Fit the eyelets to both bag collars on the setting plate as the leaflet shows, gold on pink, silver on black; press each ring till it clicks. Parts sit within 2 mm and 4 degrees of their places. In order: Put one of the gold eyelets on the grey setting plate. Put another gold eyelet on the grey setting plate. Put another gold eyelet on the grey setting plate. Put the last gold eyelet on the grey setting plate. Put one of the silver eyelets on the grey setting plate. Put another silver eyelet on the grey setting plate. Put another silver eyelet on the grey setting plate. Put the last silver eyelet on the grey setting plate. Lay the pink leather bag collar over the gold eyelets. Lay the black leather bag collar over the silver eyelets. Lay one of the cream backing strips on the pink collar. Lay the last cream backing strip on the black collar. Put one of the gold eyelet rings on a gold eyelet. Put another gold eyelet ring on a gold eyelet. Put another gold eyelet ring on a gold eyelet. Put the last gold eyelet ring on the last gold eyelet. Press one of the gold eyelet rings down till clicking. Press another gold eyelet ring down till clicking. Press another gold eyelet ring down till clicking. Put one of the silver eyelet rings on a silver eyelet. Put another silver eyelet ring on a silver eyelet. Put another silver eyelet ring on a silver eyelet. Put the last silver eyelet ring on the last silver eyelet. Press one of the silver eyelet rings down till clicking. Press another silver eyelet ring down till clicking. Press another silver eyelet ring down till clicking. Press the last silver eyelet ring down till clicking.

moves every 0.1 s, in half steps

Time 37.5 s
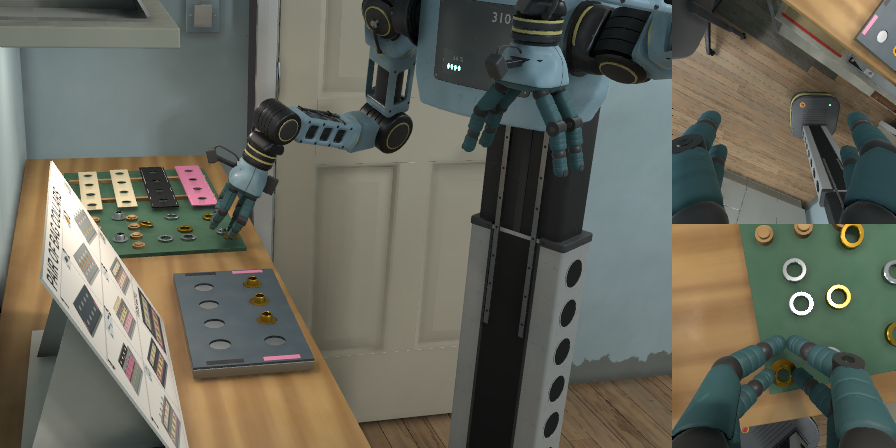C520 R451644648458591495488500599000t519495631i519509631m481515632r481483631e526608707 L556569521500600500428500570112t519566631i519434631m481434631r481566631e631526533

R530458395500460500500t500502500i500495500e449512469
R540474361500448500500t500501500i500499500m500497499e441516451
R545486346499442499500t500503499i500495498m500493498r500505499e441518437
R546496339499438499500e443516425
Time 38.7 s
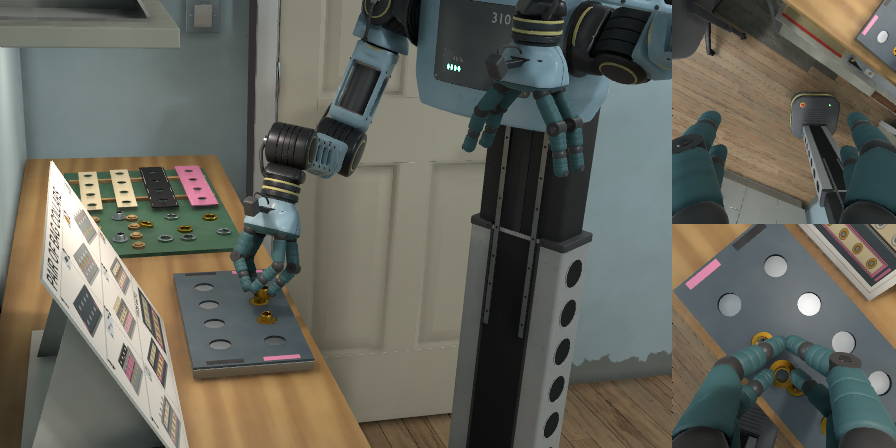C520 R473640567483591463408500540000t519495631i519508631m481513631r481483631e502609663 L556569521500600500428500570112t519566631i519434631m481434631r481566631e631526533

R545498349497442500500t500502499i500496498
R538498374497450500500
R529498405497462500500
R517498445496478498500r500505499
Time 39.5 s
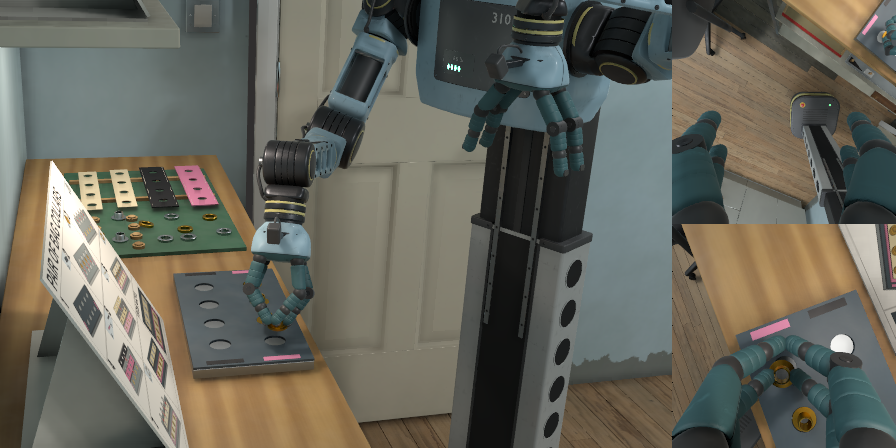C520 R480640544495591458401500511000t519495631i519508631m481513631r481484631e500598641 L556569521500600500428500570112t519566631i519434631m481434631r481566631e631526533

hold
hold
R497510503
R496518504
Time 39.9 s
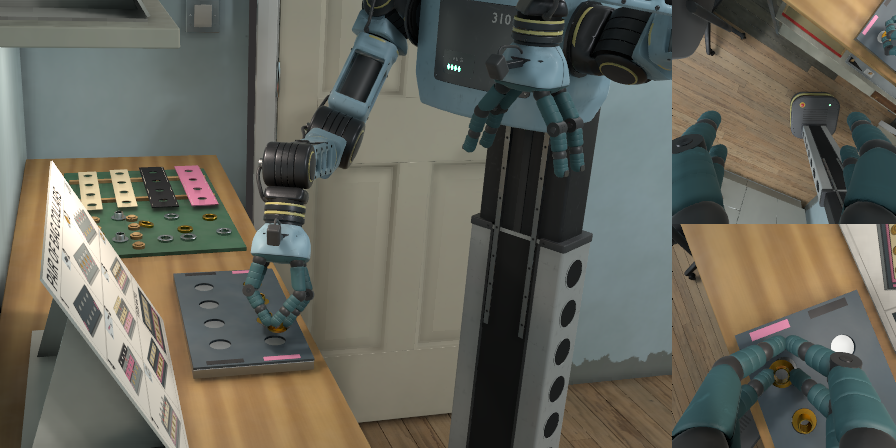C520 R480641544495591459401500511000t519495631i519508631m481513631r481484631e500598641 L556569521500600500428500570112t519566631i519434631m481434631r481566631e631526533

R496526504i500497498
R497526503
R500524503
R501516501
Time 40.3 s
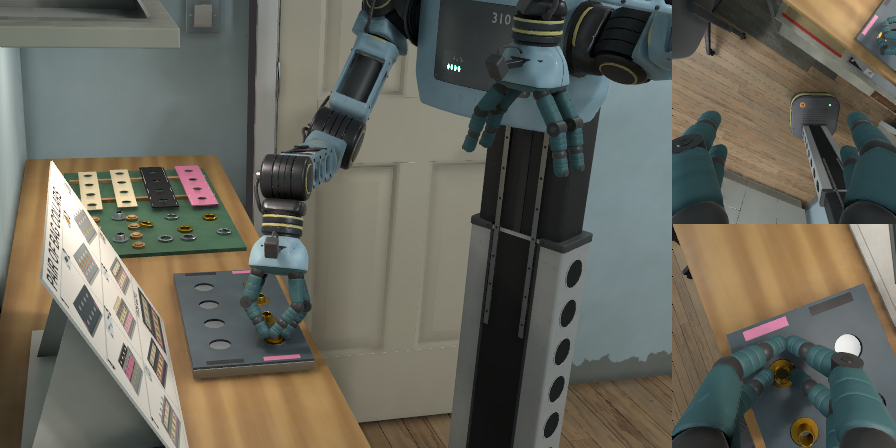C520 R480646544495591458401500511000t519495631i519508631m481513631r481483631e500599641 L556569521500600500428500570112t519566631i519434631m481434631r481566631e631526533

hold
hold
R500504503
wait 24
Rt500501499
hold
Rt500500499i500498499m500495499r500504499
R500500503t500493500i500505500m500501499r500499499
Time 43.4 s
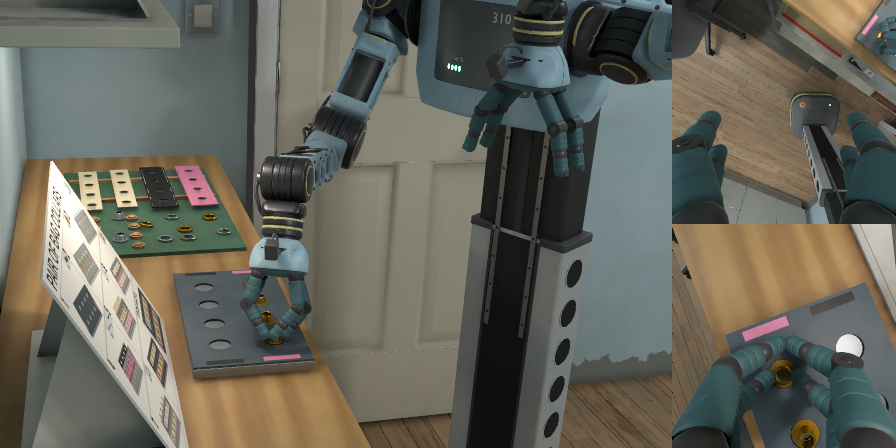C520 R480646544495591458401500511000t519495630i519508630m481513631r481484631e501598641 L556569521500600500428500570112t519566631i519434631m481434631r481566631e631526533

Rt500482501i500515501m500509500r500493500
R500496503t500479501i500519501m500513501r500490501
R500488508m500514501r500489501
R495472518499504499500m500513501r500489501
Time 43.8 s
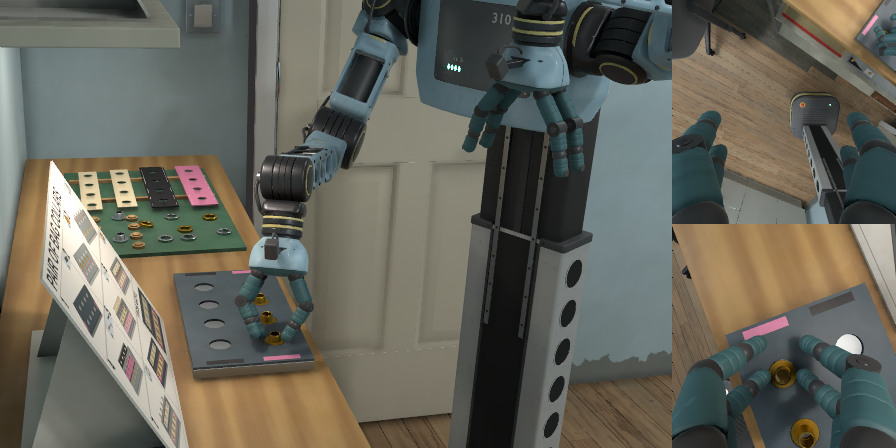C520 R480646544495591458401500511033t519475631i519524631m481523631r481477631e500599642 L556569521500600500428500570112t519566631i519434631m481434631r481566631e631526533

R484462542499512499500i500503500m500506500r500495500
R465466582500526500500m500501500r500499500e485530566
R451478620500536500500t500501500e487540594
R440490647500544500500m500498500e492542612
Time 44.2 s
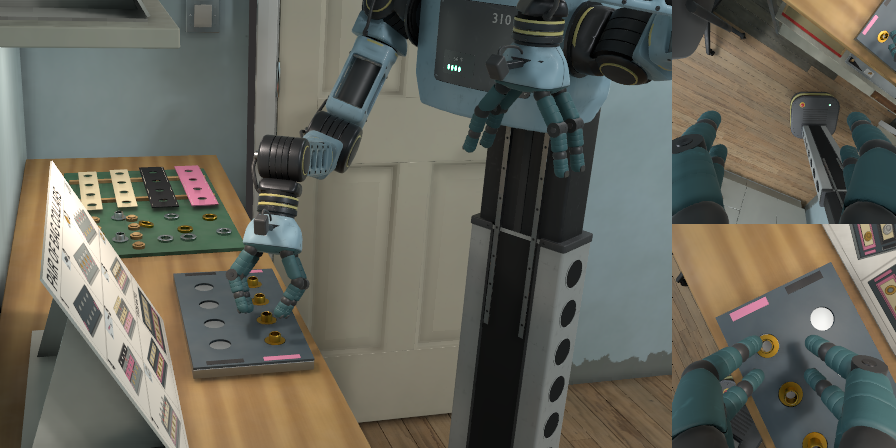C520 R475640555490591459403500523038t519473631i519527631m481528631r481472631e499604652 L556569521500600500428500570112t519566631i519434631m481434631r481566631e631526533

R435494656500548500500r500501500e502536616
R434498658501550499500e506526615
R434498658503550500500
R434498658503548500500
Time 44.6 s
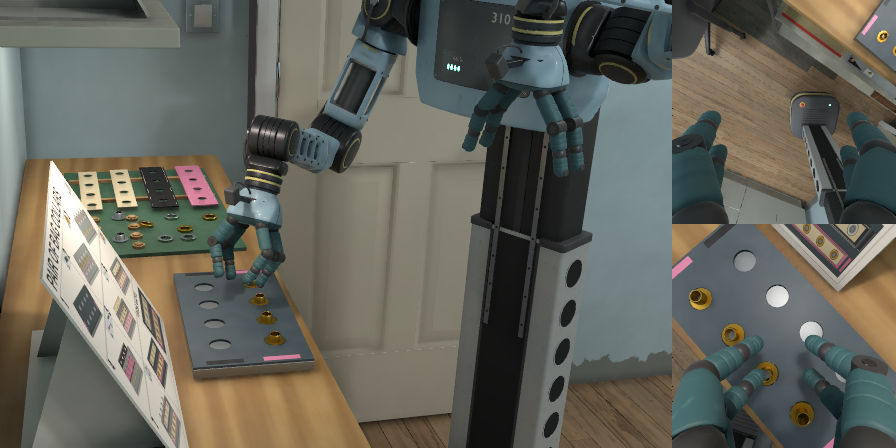C520 R463639582480590462413501550037t519474631i519527631m481527631r481473631e500609672 L556569521500600500428500570112t519566631i519434631m481434631r481566631e631526533

R432496659503548500500
R432496659503550500500
R432496659503550500500
R434494658501550501500e523490586
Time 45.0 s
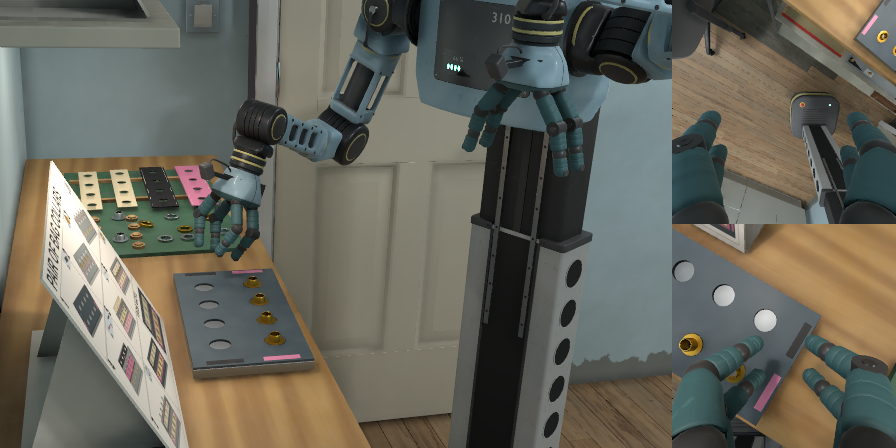C520 R451639609470591470431501572037t519474631i519527631m481527631r481473631e504610690 L556569521500600500428500570112t519566631i519434631m481434631r481566631e631526533

R434494658501550501500e523486580
R435494654503548500500
R440494641503544500500
R451494617503536500500
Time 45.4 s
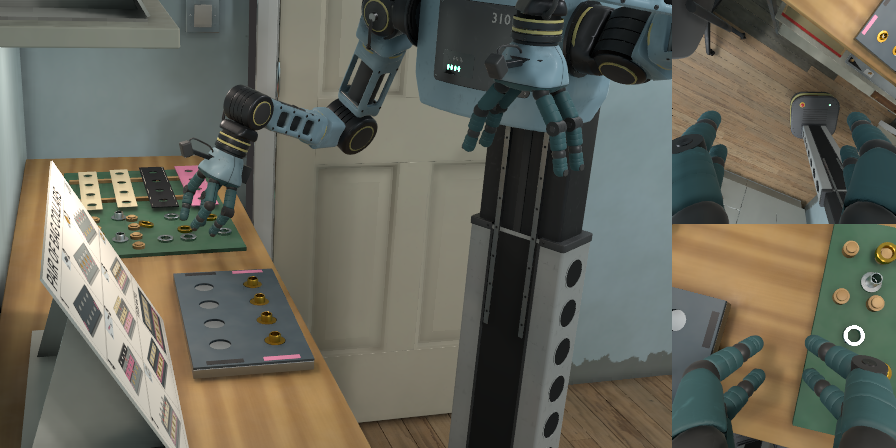C520 R440638635463591479454501589037t519474631i519527631m481527631r481473631e508607703 L556569521500600500428500570112t519566631i519434631m481434631r481566631e631527533

R465496585501528501500
R480496549
R492498521
hold
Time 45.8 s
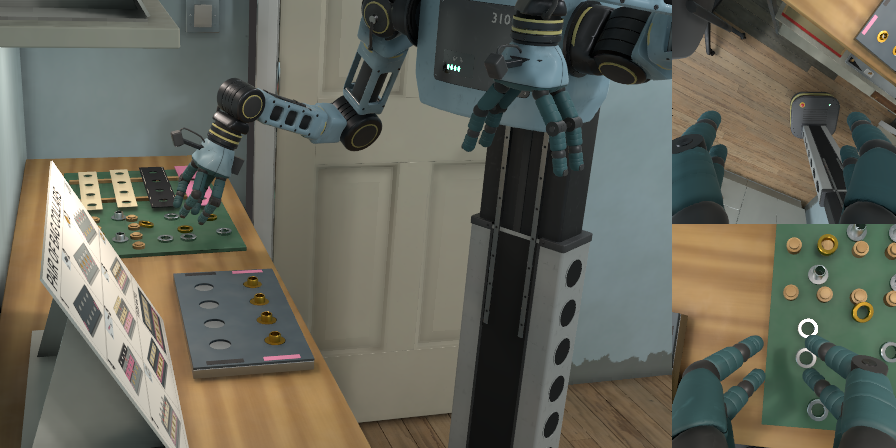C520 R435637646461591484464501593037t519474631i519527631m481527631r481473631e510607706 L556569521500600500428500570112t519566631i519434631m481434631r481566631e631527533

hold
hold
B502498500
B509491500
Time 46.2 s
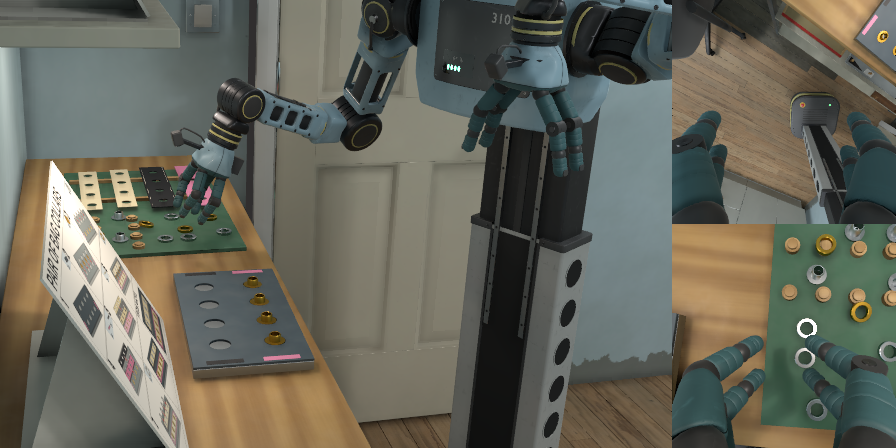C520 R435637646461591485465500594037t519474631i519527631m481527631r481473631e510607706 L556569521500600500428500570112t519566631i519434631m481434631r481566631e630527533

B519481501
B529471501
B536464501
B539461501
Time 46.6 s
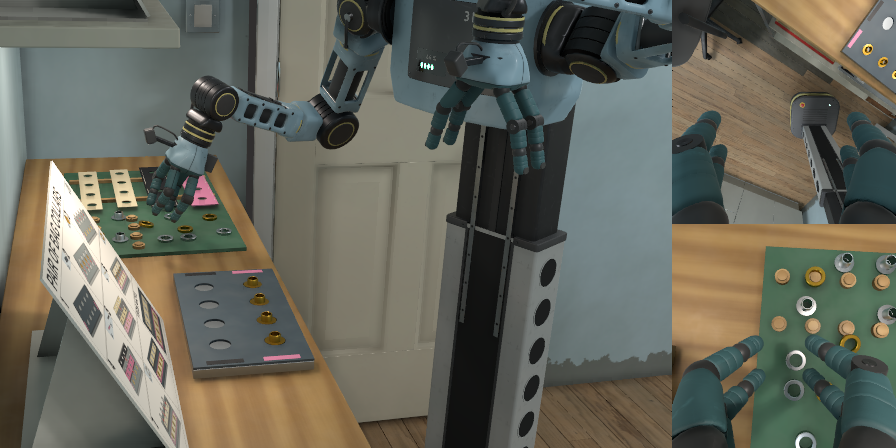C520 R420637645460591485465500593037t519474631i519527631m481527631r481473631e494606705 L541569521500600500428500570112t519566631i519434631m481434631r481566631e614526532

B538463501
B532469500
B523478500
B511488500
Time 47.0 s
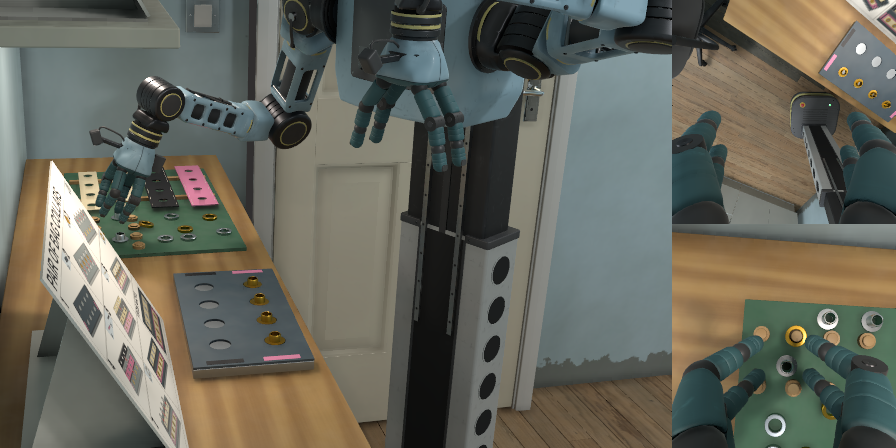C520 R398638645461591484464501593037t519474631i519527631m481527631r481473631e475606705 L519569520500600500428500569112t519566631i519434631m481434631r481566631e596527532

hold
hold
hold
hold
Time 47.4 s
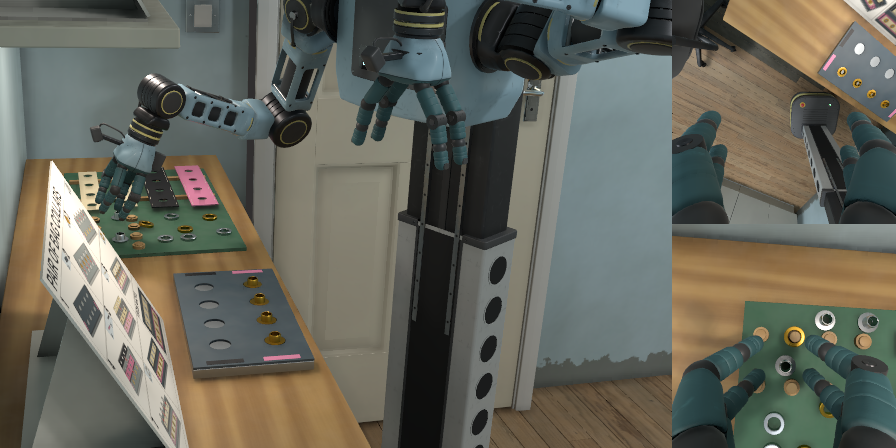C520 R400636645460590484464501593037t519474631i519527631m481527631r481473631e474606705 L521569521499600500428500569112t519566631i519434631m481434631r481566631e595527532

hold
hold
hold
hold
